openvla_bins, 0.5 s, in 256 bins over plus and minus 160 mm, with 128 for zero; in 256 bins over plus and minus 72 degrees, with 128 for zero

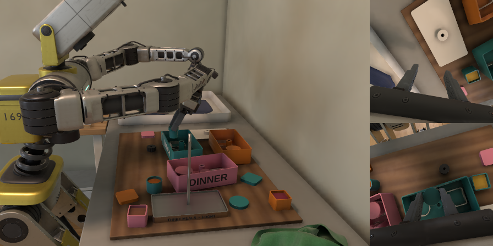R -40 9 1151, -47 85 23, -14 -33 93, 36. L 44 -87 1395, -1 94 34, -53 28 -80, 56. Base. Camera 1310, 2 -94 -34

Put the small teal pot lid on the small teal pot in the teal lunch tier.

127 127 130 128 128 128 1 128 128 128 128 128 128 130 128 128 128
